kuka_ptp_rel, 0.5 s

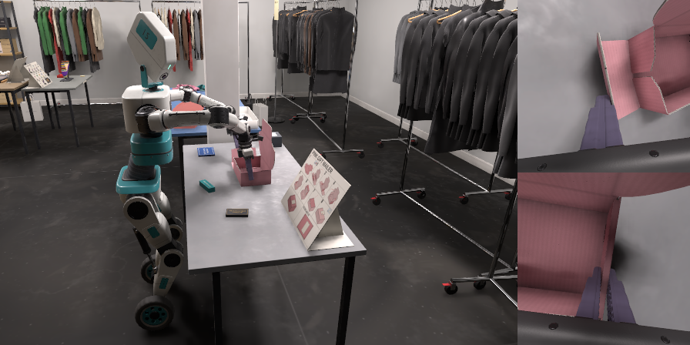R joints 97 19 -119 86 -90 63 -114, 523 -105 830, 14 -4 -99, 2 -100 5, 10. L joints 79 59 -97 88 -71 54 -161, 517 247 843, 14 -47 -87, -4 -88 46, 0. Torso joints 364. Base. Camera 193 -1926 1628, 18 90 -38, 98 -20 1

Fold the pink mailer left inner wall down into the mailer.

R: PTP_REL {A1 -0.04, A2 0.01, A3 0.00, A4 -0.05, A5 0.01, A6 -0.02, A7 -0.05}
R: GRIP(0.0)
L: PTP_REL {A1 -3.78, A2 -2.61, A3 0.15, A4 -2.24, A5 0.30, A6 -3.19, A7 -1.61}
